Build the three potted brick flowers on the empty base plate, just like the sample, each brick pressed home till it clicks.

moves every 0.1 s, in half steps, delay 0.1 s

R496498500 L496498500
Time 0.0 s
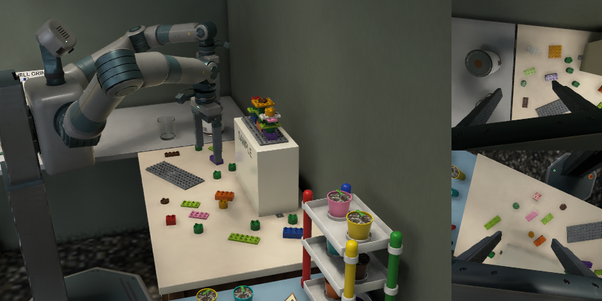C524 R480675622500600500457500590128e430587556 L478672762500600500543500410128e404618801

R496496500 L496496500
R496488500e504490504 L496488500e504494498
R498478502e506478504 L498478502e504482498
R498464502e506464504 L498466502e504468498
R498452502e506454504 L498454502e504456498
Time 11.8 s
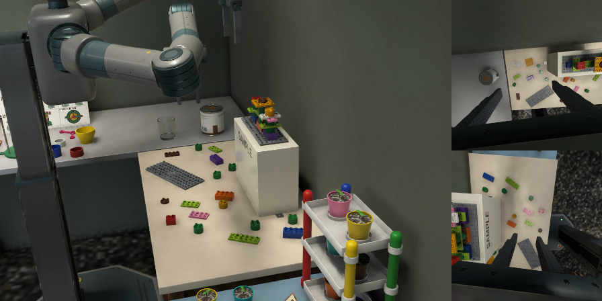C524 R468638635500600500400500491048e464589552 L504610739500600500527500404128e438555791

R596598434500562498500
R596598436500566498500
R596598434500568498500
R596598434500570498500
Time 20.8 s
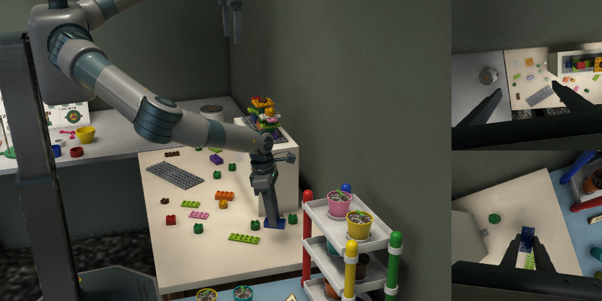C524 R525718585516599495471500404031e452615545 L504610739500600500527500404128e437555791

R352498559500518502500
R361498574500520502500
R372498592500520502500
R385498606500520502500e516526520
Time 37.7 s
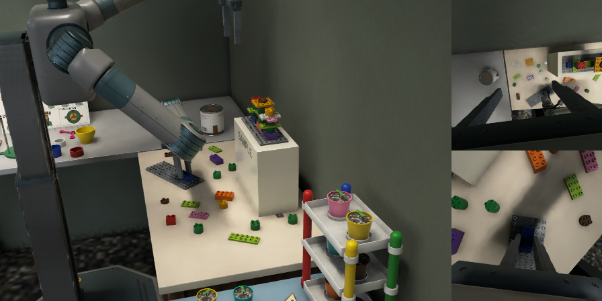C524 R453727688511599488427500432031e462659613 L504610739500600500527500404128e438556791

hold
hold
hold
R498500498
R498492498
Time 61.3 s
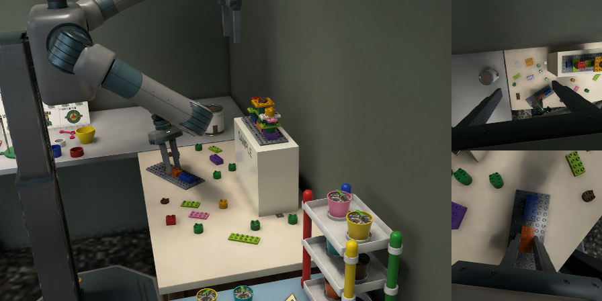C524 R441728701515598484427500432031e469650637 L503610739500600500527500404128e438555791

R498504498
R498502498
hold
hold
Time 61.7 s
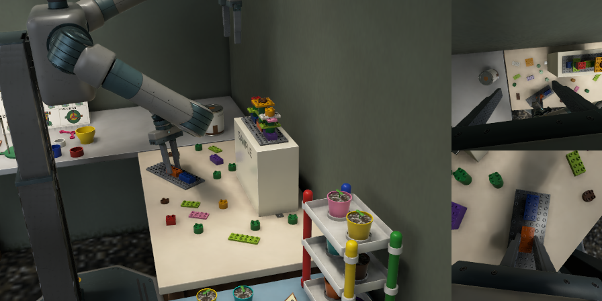C524 R441728701515598484427500432031e469650637 L504610739500600500527500404128e438556791

hold
R498498498500500500500
hold
hold
hold
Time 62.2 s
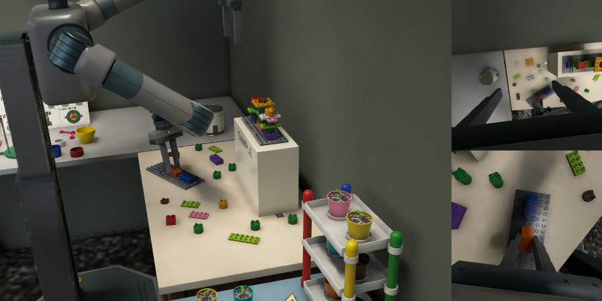C524 R441728701515598484427500432031e469650637 L504610739500600500527500404128e437555791

R498500498500500500518
R498500500
hold
R500496500502500500500
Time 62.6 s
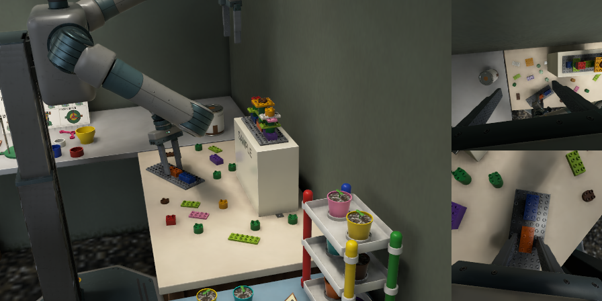C524 R441728701515598484427500432049e469650637 L504610739500600500527500404128e437555791

R500484498
R502470500
R509452506502502502500
R525440516503504504500
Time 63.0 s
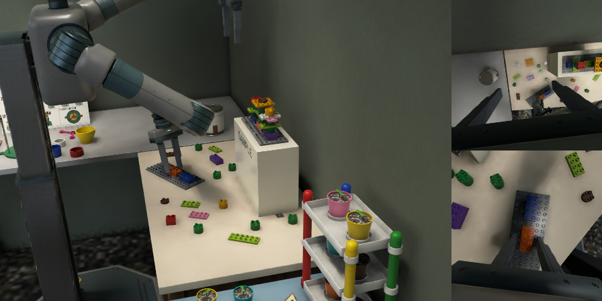C524 R441726701515598485427500432049e469650637 L504610739500600500527500404128e437555791

R553446535505510505500
R581458554507514507500
R604478569512518510500
R615488575514520510500
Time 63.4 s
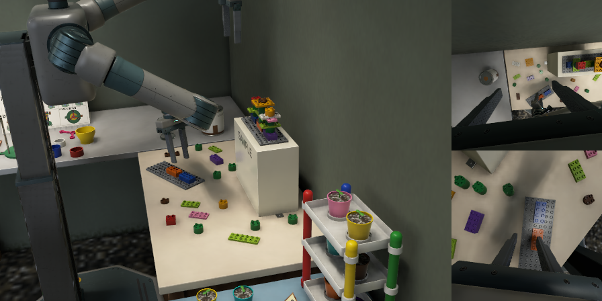C524 R449718707511599487423500436049e473645637 L504610739500600500527500404128e437555791

R620496578516522511500
R618500578516522509500
R616508577516520509500
R607518572515518505500
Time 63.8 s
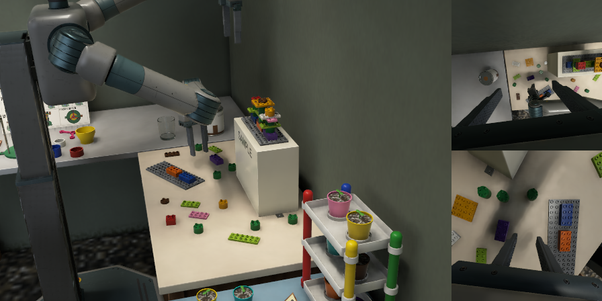C524 R468718719503600493416499445049e475641639 L504610739500600500527500404128e437555791

R581526554513514504500
R553532535509510503500
R525524516
R509514504
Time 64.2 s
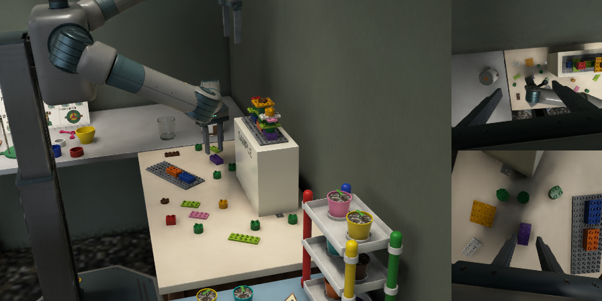C524 R481722728500600499412499452049e474640644 L504610739500600500527500404128e437555791

hold
hold
hold
R500514498
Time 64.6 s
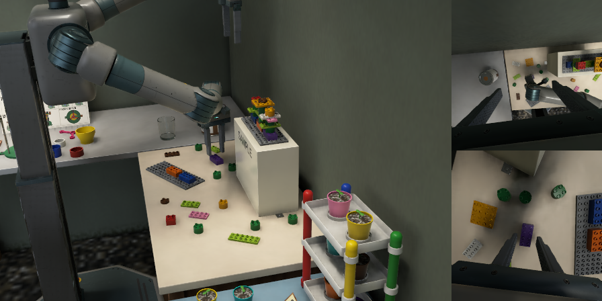C524 R482723728500600500412499452049e473641645 L504610739500600500527500404128e437555791

R502528498502502500500
R502540498
R500540498
R500530498500502498500
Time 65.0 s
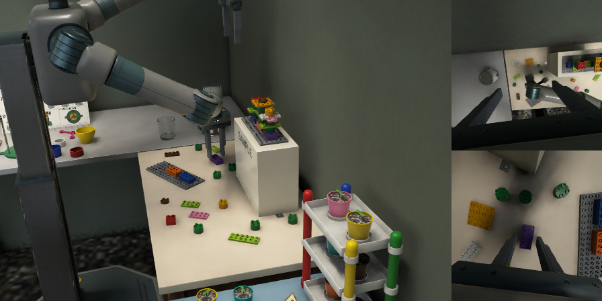C524 R482727728500600500412500453049e472643645 L504610739500600500527500404128e437555791

R498518498500502498492
R498508498500500500500
R498502498500500500460
hold
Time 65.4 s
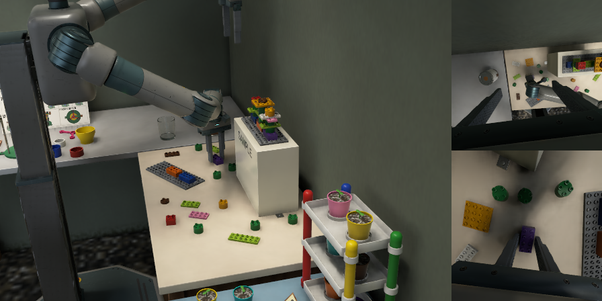C524 R482731728500600500411500453031e471645646 L504610739500600500527500404128e437555791

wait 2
R498496498
R498484498
R497468496
R489442496500498500500e519472492
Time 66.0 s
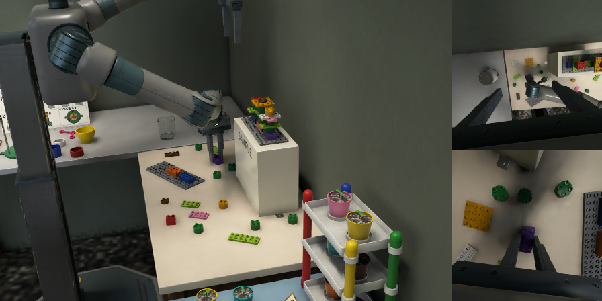C524 R482730728500600500411500453031e471645646 L504610739500600500527500404128e437555791

R474424492500496500500e524466486
R443422486500492500500
R411434478500488500500
R383452472500486500500
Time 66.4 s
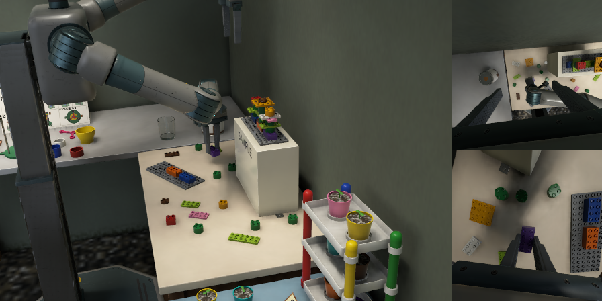C524 R477719727500600500413501451031e474641643 L504610739500600500527500404128e437555791

R368468469498484500500
R360484468498482502500
R358496467498482502500
R358508467498480502500
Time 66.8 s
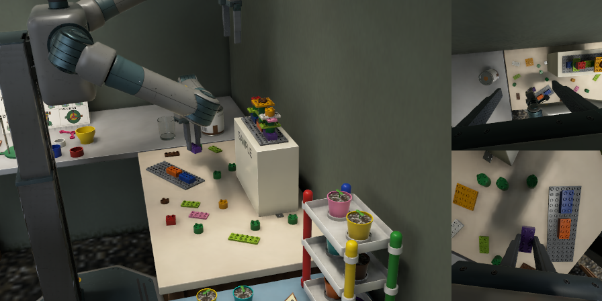C524 R457714723501600500417501444031e474642640 L504610739500600500527500404128e437555791

R360520468500482502500
R368534469500482502500
R383546472500484500500
R413548479500488500500
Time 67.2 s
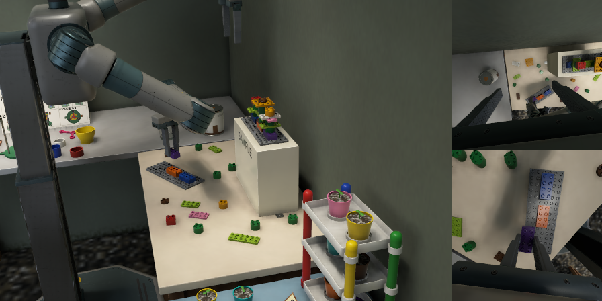C524 R436718718500600500423500436031e470648640 L504610739500600500527500404128e437555791

R447544487500492500500
R473530495
hold
R496506499
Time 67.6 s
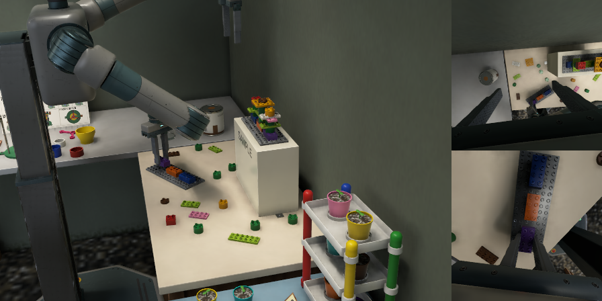C524 R428725716500600500426500432031e465654640 L504610739500600500527500404128e438555791

hold
hold
hold
R498506498500498500500e504496501
R498514498
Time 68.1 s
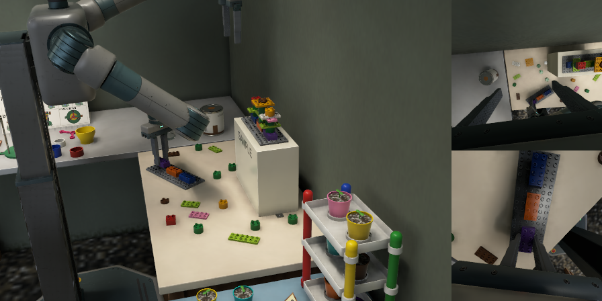C524 R427725716500600500426500432031e465655640 L504610739500600500527500404128e438555791

R498518498
R497516496
R498510498
hold
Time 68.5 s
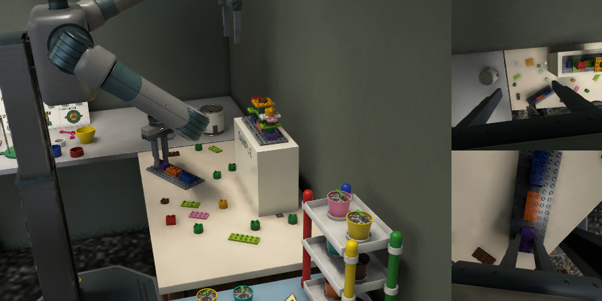C524 R427728716500600500427500432031e465655640 L504610739500600500527500404128e438555791

hold
R498500500
R498502498
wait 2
R498504498
R498510498
R498516498
R498522498
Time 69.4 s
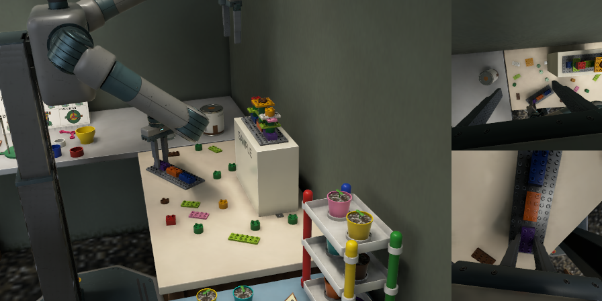C524 R427728716500600500427500432031e464655640 L504610739500600500527500404128e438555791

R498526498
hold
hold
R498512498
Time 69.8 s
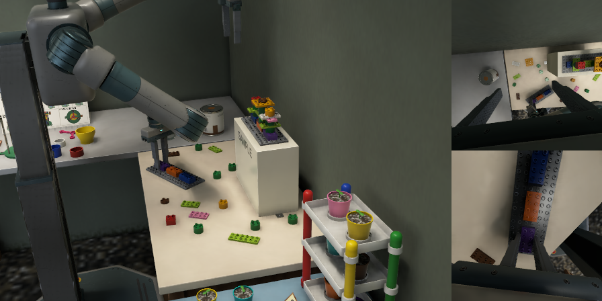C524 R427729716500600500427500432031e464656640 L504610739500600500527500404128e438555791

R498502498
R498500498
hold
hold
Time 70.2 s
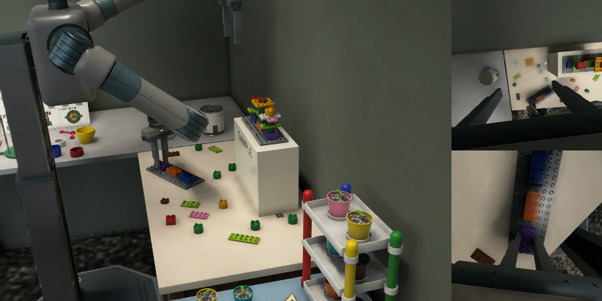C524 R427729716500600500427500432031e464656640 L504610739500600500527500404128e438556791

hold
R500500498500498500518
R500498498
hold
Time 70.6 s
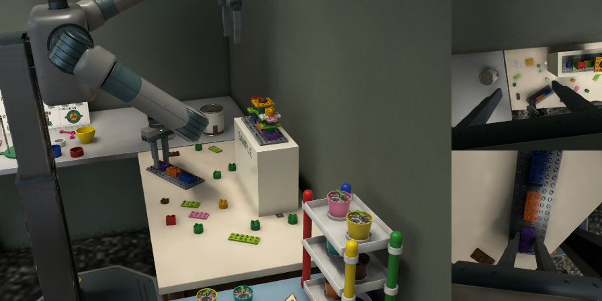C524 R427729716500600500427500432048e464656640 L504610739500600500527500404128e437555791

R498492500500500500500
R498484498
R500472498
R511454494500498498500
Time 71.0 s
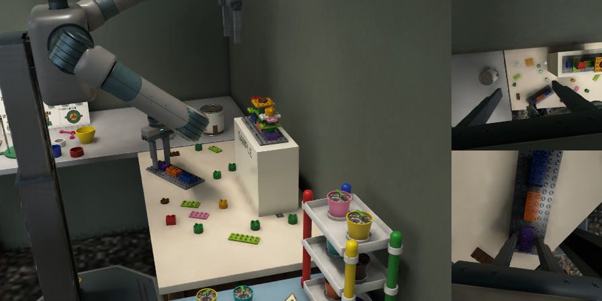C524 R427728716500600500427500431049e464655640 L504610739500600500527500404128e437555791

R526440487498494498500
R556442474495486495500
R588454460492478491500
R613472449490470488500
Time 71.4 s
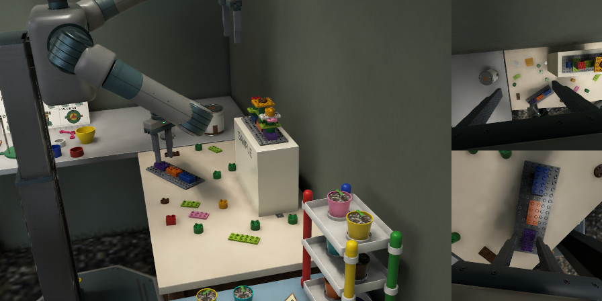C524 R432720714502600499430500428049e468651640 L504610739500600500527500404128e438555791

R628484442487466486500
R631490440487462484500
R634494441489460482500
R636496441489460482500
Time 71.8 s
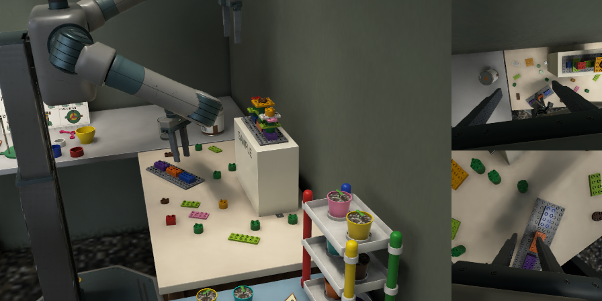C524 R452717705510599494445500417049e476640633 L504610739500600500527500404128e437555791

R636500443491462481500
R630508444491464483500
R619516450493468483500
R589524462496476487500
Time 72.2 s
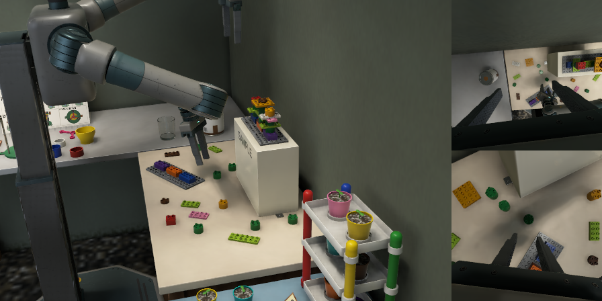C524 R473718697521598492463500407049e481631624 L504610739500600500527500404128e437555791

R557528476498484490500
R528520487499490494500
hold
hold
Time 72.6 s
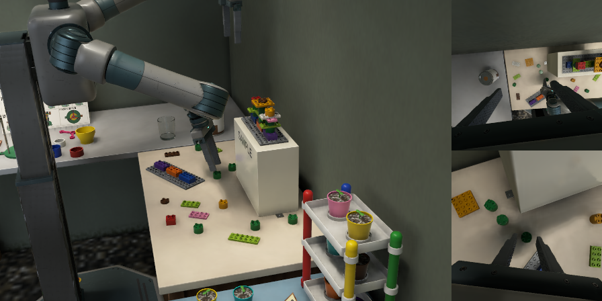C524 R483722692526596492472500404049e482629619 L504610739500600500527500404128e437555791

hold
R498500500
hold
R498502500
R498516500
R498532498
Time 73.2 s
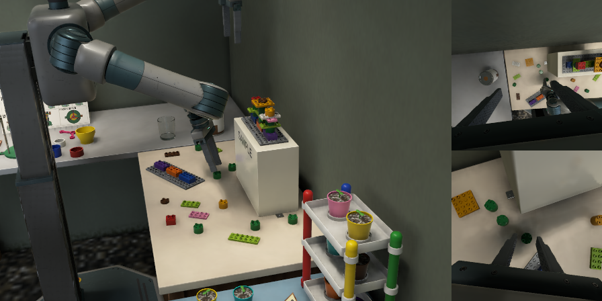C524 R483722693527596492473500404049e482630619 L504610739500600500527500404128e437555791

R498544498
R498546498
R498534500e494514509
R498522500500500500492
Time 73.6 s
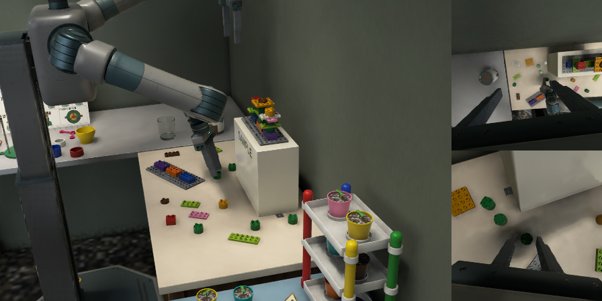C524 R483728692526596492472500404049e480633620 L504610739500600500527500404128e437555791

hold
R498504498500500500460
hold
hold
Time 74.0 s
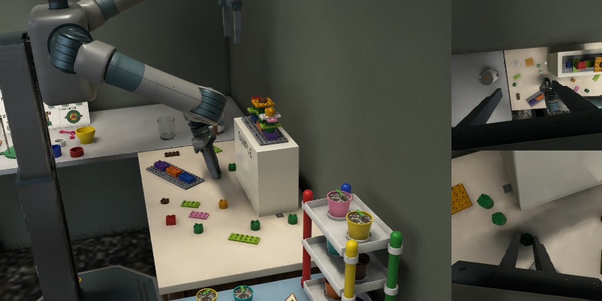C524 R483731693526596492472500404030e480634621 L504610739500600500527500404128e437555791

hold
R498496498
R498482498
R498464498
R487440496500508500500
R470426493500518500500
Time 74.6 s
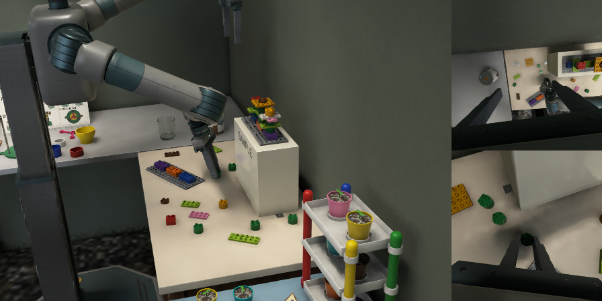C524 R483729692526596493473500404030e480633620 L504610739500600500527500404128e437555791

R443432488500530500500
R422448484500542500500
R407466480498548500500
R401478479498552500500
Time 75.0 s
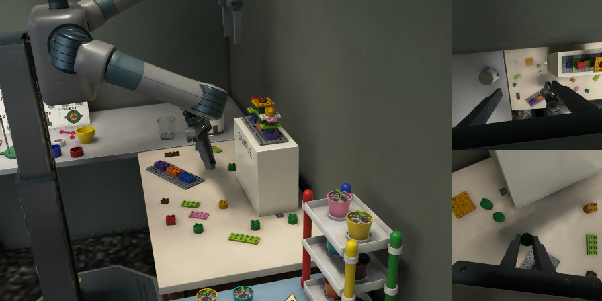C524 R476719691525596490460500408030e481631620 L504610739500600500527500404128e437555791

R398490478498552500500
R403500479500550500500
R422516484500540500500
R447526489500530500500
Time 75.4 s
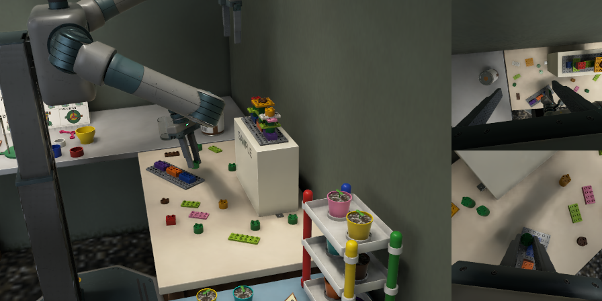C524 R461717688521596483437500423030e478638622 L504610739500600500527500404128e437555791

R472524493500518500500
hold
hold
hold
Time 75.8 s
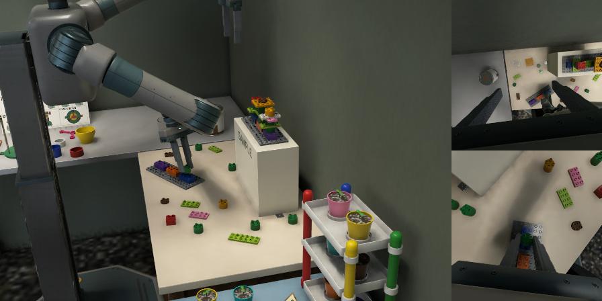C524 R454720686519596480427500432030e475643623 L504610739500600500527500404128e438555791

hold
R498508500
R500516498500498500500
R500518498
R500516498
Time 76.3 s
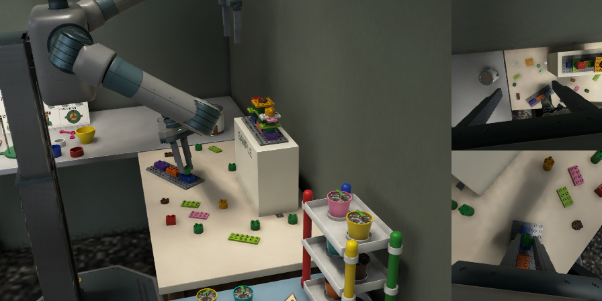C524 R454722686519596480427500432030e474644623 L504610739500600500527500404128e437555791

R498510500
R498510500
R498512500
R498518500
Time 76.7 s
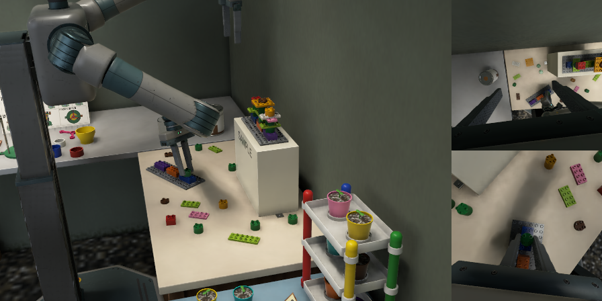C524 R455724686519596480427500432030e474645623 L504610739500600500527500404128e437555791

R498518500
hold
R498508498
R498502498
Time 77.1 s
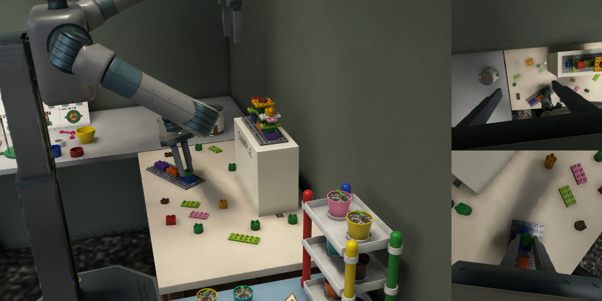C524 R455725686519596480427500432030e474645623 L504610739500600500527500404128e438555791

hold
hold
hold
hold
R498498498500500500500
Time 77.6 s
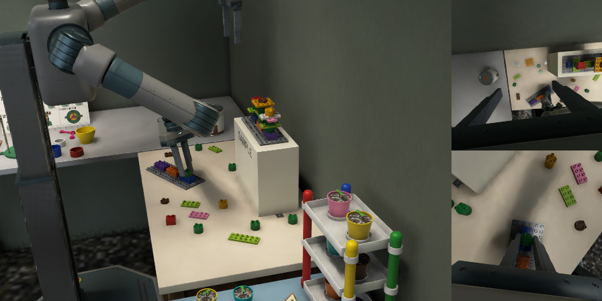C524 R455725686519596480427500432030e474645623 L504610739500600500527500404128e438555791

hold
hold
hold
R498498500500500500518 L488510500500500500460
R498498500500498500500 L478526502500500500460
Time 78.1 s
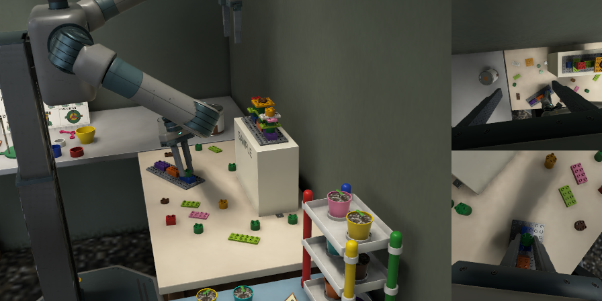C524 R455725686519596480427500432030e474645623 L504610739500600500527500404128e437555791

L458556506500502500460
R498494500 L443582508500502500460
R498484500500500500500 L427602511500502500469
R499466496 L421614512
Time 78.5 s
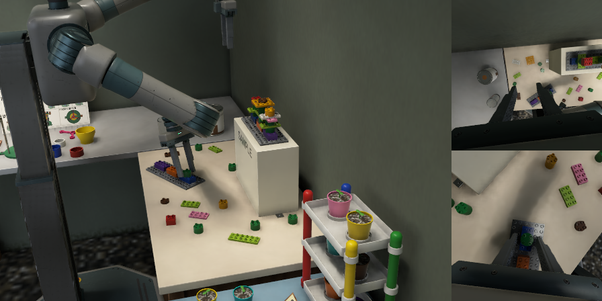C524 R455724686519596480428500431048e474645623 L498619740500600500526500404048e436559796

R503438483502502502500 L417618511500502500500
R512412463505500505500 L415622511e470562556
R523402435510500508500 L415622511500504500500e469562552
R530404409512500512500 L414622509e468560548
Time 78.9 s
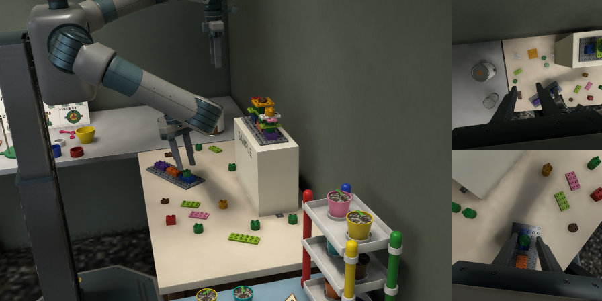C524 R455715684518597481427500431048e476641620 L486638742500600500526500403048e431568805

R537410392515500514500 L416622509
R540416383515500516500 L416620509498504502500
R541420381517500515500 L417622511
R541422381517500515500 L417622511
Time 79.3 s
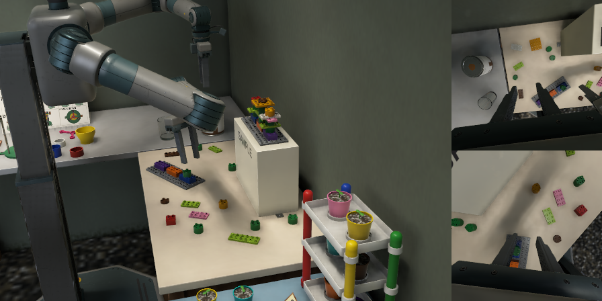C524 R462701667510599489427500431048e479630597 L473657744500600500524500403048e426578813

R540430383515500516500 L417624511500504500500
R537442392513500514500 L417622511
R529470413510500510500 L417622513e468574524
R520494442 L417622513500502500500e467572522
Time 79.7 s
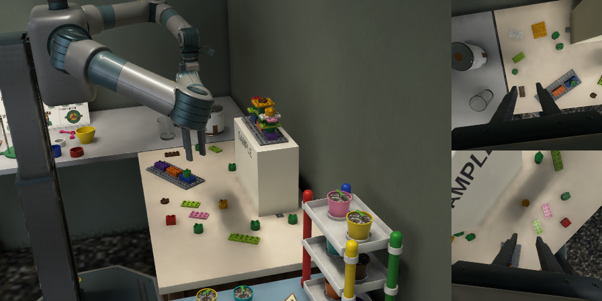C524 R468691649502600498428500431048e472617569 L460677746500600500522500402048e421590818

R511506470503500504500 L417624513500502500500e467576518
R504508487 L417626515500504500500e466580514
L419626513e464582513
L421624512e463578511
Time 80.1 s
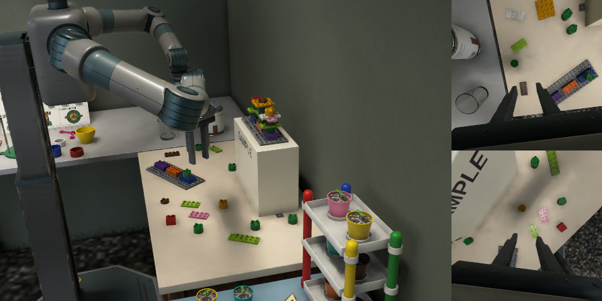C524 R470691644500600500428500431048e466614560 L448696748500600500521500402048e416602821

L425622512500502500500
R498498498 L433616510
L448596507500502500500
L466572504
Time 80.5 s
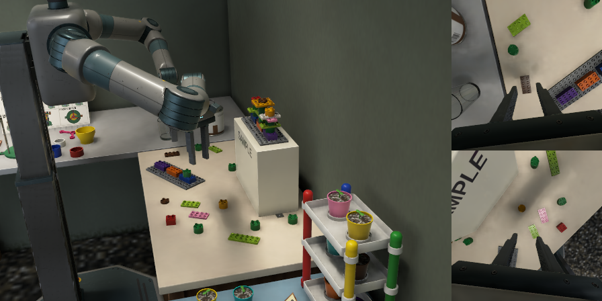C524 R470691644500600500427500431048e466614560 L437716750500600500520500402048e410614823

L482542503
L492520501
hold
hold
